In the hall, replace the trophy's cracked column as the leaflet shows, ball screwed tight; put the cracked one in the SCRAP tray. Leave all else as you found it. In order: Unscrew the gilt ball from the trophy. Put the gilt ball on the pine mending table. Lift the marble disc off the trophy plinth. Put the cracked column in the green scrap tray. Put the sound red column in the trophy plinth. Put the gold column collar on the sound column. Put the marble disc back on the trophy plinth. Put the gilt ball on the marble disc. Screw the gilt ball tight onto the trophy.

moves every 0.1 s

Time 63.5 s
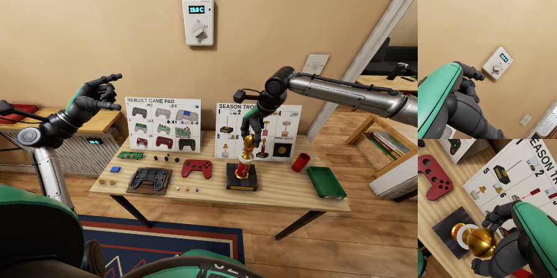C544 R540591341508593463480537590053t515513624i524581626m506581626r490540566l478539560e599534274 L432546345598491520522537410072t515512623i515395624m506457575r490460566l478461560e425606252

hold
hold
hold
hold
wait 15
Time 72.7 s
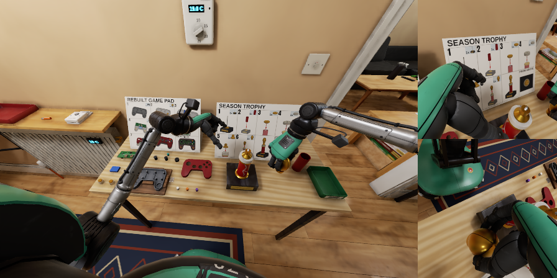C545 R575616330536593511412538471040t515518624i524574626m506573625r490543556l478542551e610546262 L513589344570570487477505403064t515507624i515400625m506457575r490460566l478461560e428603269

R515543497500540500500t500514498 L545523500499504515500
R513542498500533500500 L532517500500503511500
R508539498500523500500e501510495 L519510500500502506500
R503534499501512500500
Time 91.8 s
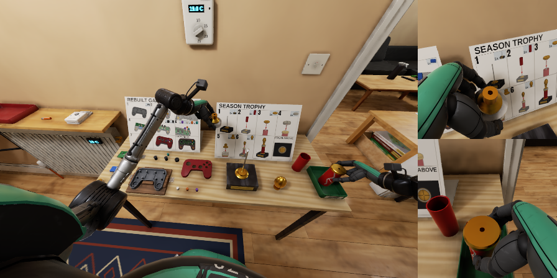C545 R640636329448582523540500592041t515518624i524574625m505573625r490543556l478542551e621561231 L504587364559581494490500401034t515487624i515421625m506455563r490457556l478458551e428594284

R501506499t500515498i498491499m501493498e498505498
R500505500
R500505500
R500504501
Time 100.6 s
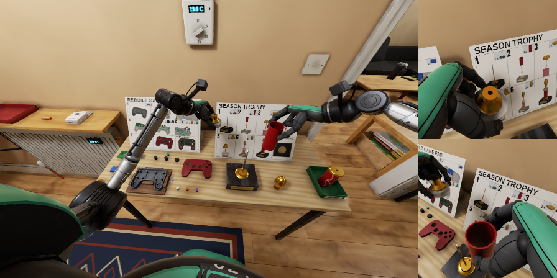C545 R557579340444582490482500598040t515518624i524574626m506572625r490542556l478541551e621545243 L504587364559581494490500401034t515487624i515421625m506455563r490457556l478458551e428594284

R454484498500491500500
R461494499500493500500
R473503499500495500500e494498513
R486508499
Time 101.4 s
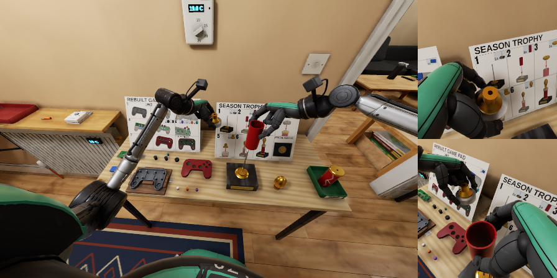C545 R542579340444582485473500596040t515518624i524574626m506572625r490542556l478541551e617544251 L504587364559581494490500401034t515487624i515421625m506455563r490457556l478458551e428594284

hold
R500506500
R499512500
R498523500
R498533500500500501500
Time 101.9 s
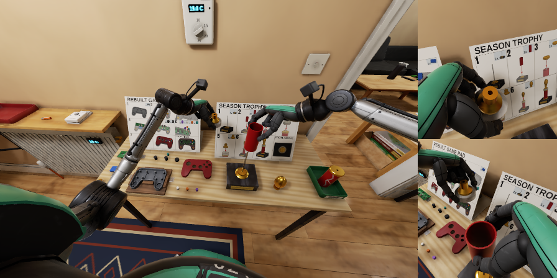C545 R542583340445582484473500596040t515518624i524574626m506572625r490542556l478541551e617546251 L504587364559581494490500401034t515487624i515421625m506455563r490457556l478458551e428594284

R499542500
R499547500500501501500
R499549500e496515501
R499550500e495514502
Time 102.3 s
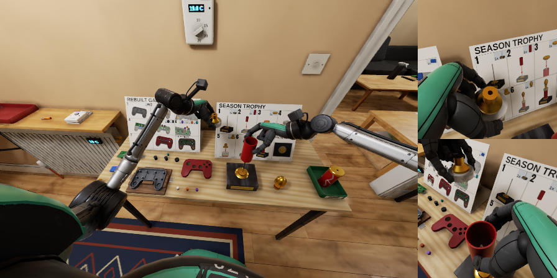C545 R542601340444581484473500596040t515518624i524574626m506572625r490542556l478541551e616553252 L504587364559581494490500401034t515487624i515421625m506455563r490457556l478458551e428594284

R500548500
R500545500
R500535500
R500524500
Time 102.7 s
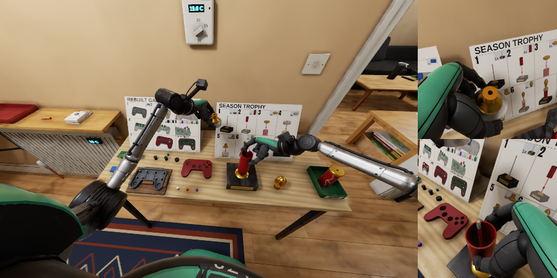C545 R542619340444581484473500596040t515518624i524574626m506572625r490542556l478541551e613560252 L504587364559581494490500401034t515487624i515421625m506455563r490457556l478458551e428594284

R500512500
hold
hold
hold
hold
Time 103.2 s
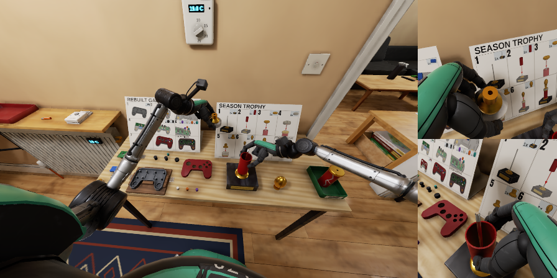C545 R542622340444581485473500596040t515518624i524574626m506572625r490542556l478541551e612562253 L504587364559581494490500401034t515487624i515421625m506455563r490457556l478458551e429594284

hold
R499501500500500501500
R499502499
R499504499
R500505499
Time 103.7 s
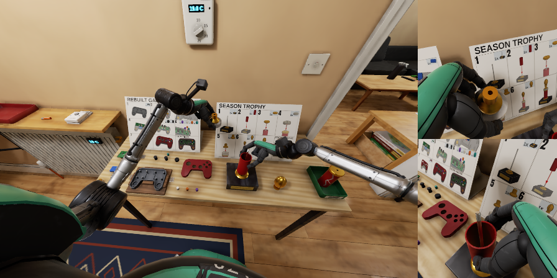C545 R542622340443581485473499596040t515518624i524574626m506572625r490542556l478541551e612562252 L504587364559581494490500401034t515487624i515421625m506455563r490457556l478458551e428594284

R500507500
R500507500
R500507500
R500507500
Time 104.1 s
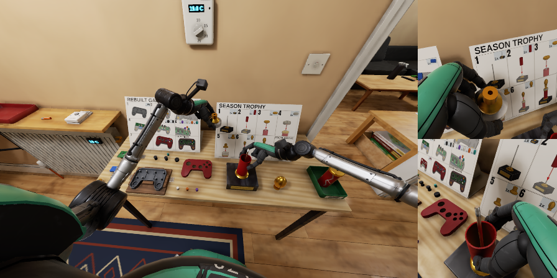C545 R542624340443581484473500596040t515518624i524574626m506572625r490542556l478541551e611563253 L504587364559581494490500401034t515487624i515421625m506455563r490457556l478458551e428594284

R500506500
R500505500
R500504500t500515497i499491498r500501499
R500504500
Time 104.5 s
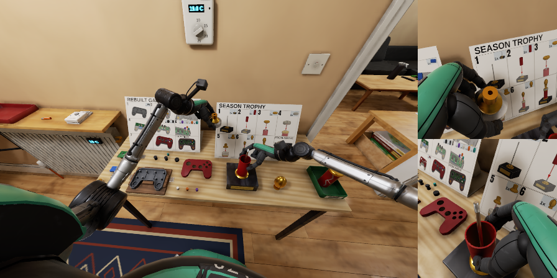C545 R542626340443581484473499596040t515517624i524574625m506572625r490542556l478541551e611564253 L504587364559581494490500401034t515487624i515421625m506455563r490457556l478458551e428594284

R500505500
R500506500
R500501500
hold
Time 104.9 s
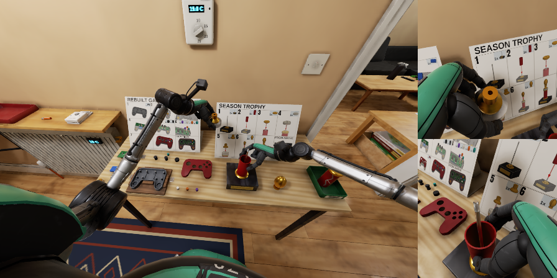C545 R542626340443581485473499596040t515517624i524573625m506572625r490543556l478541551e611565253 L504587364559581494490500401034t515487624i515421625m506455563r490457556l478458551e429594284

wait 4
Rt501515498i499493499m500496499
Rt500507499i499497499m500498499
Rt500499500i500500499m500501500
Ri500501500
Rt500499500i500501500m500501500
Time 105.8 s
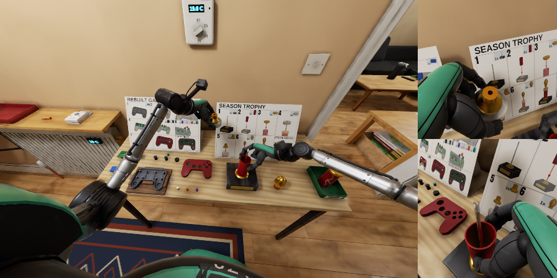C545 R542626340444581484473500596044t514515624i524575625m506573625r490543556l478541551e611564253 L504587364559581494490500401034t515487624i515421625m506455563r490457556l478458551e429594284

Rt500498500i500502500m500502500
Rt500497500i500503500m500504500
Rt500492500i500510500m500511500r500499502l500499501
Rt500488500i500514500m500516500r500498506l500498505
Rt501484500i500517500m500518500r500499504l500499504
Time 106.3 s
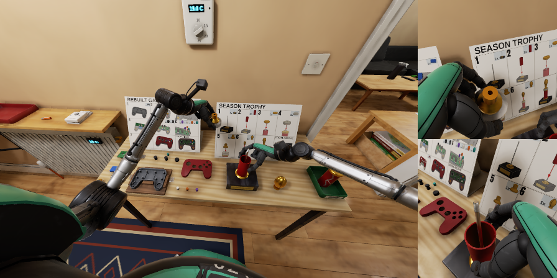C545 R542626340444581484473500596062t514507624i524584625m506584625r490541558l478540552e611564253 L504587364559581494490500401034t515487624i515421625m506455563r490457556l478458551e428594284

R500501499t501488500i500514500m500514500r500499507l501499506
hold
Rr500499504l501499504
Rr500500502l500500502
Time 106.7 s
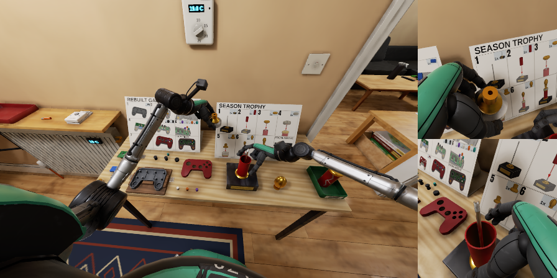C545 R542626340444581484473500596088t515495624i524598625m507598625r490540565l479539559e611564253 L504587364559581494490500401034t515487624i515421625m506455563r490457556l478458551e428594284

Rm500501500
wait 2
R502498501
R505493501
R511484503
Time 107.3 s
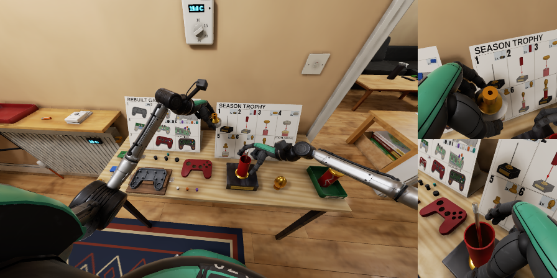C545 R543625340444581484473500596088t515495624i524598625m507598625r490540566l478539560e611564252 L504587364559581494490500401034t515487624i515421625m506455563r490457556l478458551e429594284

R518476505
R525471506501501499500
R531472504501503498500
R539479499501507495500
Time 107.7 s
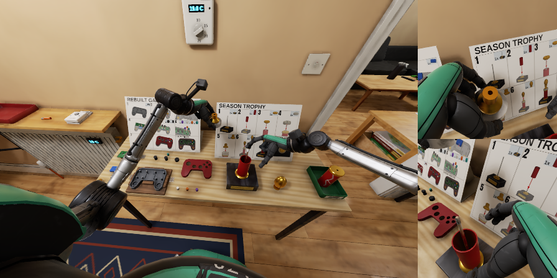C545 R552614342444582486475499597088t515495624i524598625m507598625r490540566l478539560e615559249 L504587364559581494490500401034t515487624i515421625m506455563r490457556l478458551e429594284

R548488494501512492500
R556498490501517489500e519476470
R561502488501519487500
R563504487500521486500
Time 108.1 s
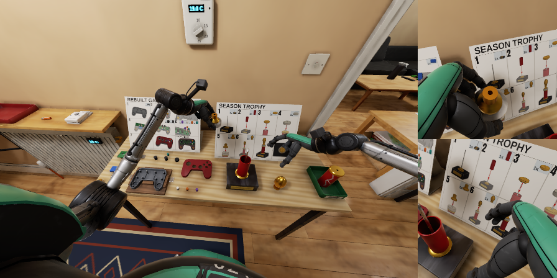C545 R574611339454589499496499600088t515495624i524598625m507598625r490540566l478539560e622551238 L504587364559581494490500401034t515487624i515421625m506455563r490457556l478458551e428594284

R564505487499521486500
R564505487498521485500
R563505488497521485500
R563505489496521486500
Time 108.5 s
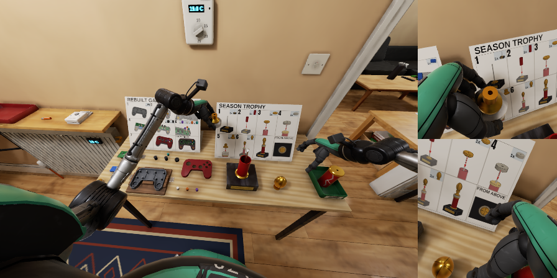C545 R600613333474596507525499597088t515495624i524598625m507598625r490540566l478539560e625546227 L504587364559581494490500401034t515487624i515421625m506455563r490457556l478458551e428594284

R564505489495521486500
R562505489494520487500
R560505490493520488500
R549505492494517490500
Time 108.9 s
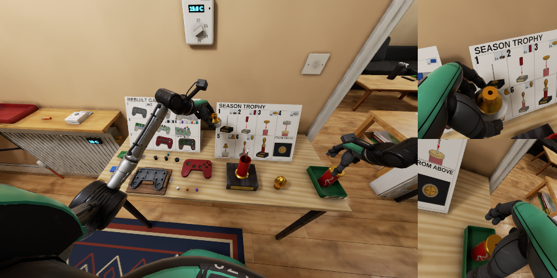C545 R626614328492600505551500586088t515495624i524598625m507598625r490540566l478539560e626545223 L504587364559581494490500401034t515487624i515421625m506455563r490457556l478458551e428594284

R535504494495512492500
R519503497497506496500
R507502499498502498500
hold
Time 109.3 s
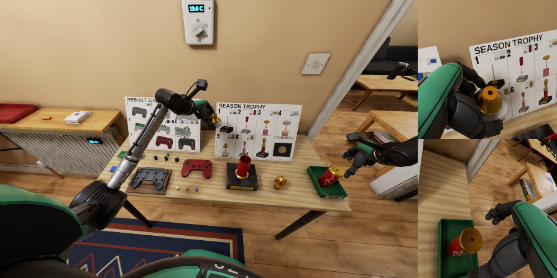C545 R636615326500600501561500579088t515495624i524598625m507598625r490540566l478539560e626546224 L504587364559581494490500401034t515487624i515421625m506455563r490457556l478458551e428594284

hold
hold
R500506502t500504500i500495500m500496500e500497503
R501512504t500510500i500490500m500491500
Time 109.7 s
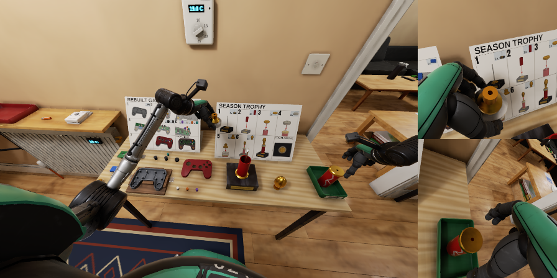C545 R636615326500600500561500580088t515495624i524598625m507598625r490540566l478539560e626545225 L504587364559581494490500401034t515487624i515421625m506455563r490457556l478458551e428594284

R502520506t500503500i500498500m500498500
R503527507t500508500i500496500m500496500r500500499l501500499
R503528507t500503500i500496500m500496500r500500501l501500500
R503525505t500505500
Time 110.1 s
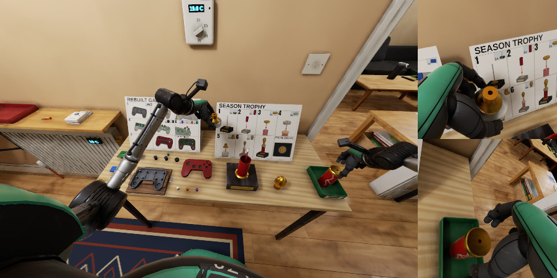C545 R637624329500600500560500580070t515505624i524589625m506591625r490540566l479539559e624548230 L504587364559581494490500401034t515487624i515421625m506455563r490457556l478458551e428594284

R502517503501501500500t500501500i500499500m500499500r500500501
R501511501t500507500i500496500m500497500r500500499l500500499
R500505501t500501500i500499500m500498500r500500499l500500501
Rt500504500i500497500m500497500l500500499
